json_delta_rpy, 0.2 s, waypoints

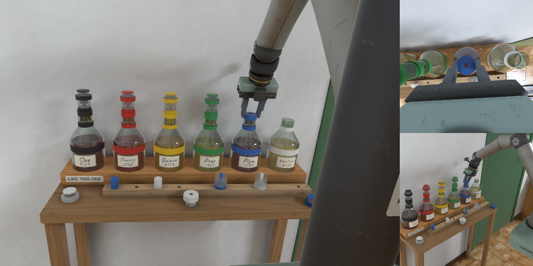R 661 -21 967, 35 -1 -93, -3 -100 0, 39. Base. Camera -205 273 1228, 92 -14 -35, -13 -99 6

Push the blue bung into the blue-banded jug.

{"arm": {"position": {"x": -0.5, "y": 0.0, "z": 0.9}, "rotation": {"roll": 0.2, "pitch": 0.6, "yaw": 0.0}, "grip": 0.50}, "base": {"forward": 0.0, "left": -0.5, "turn_left": 0.0}}
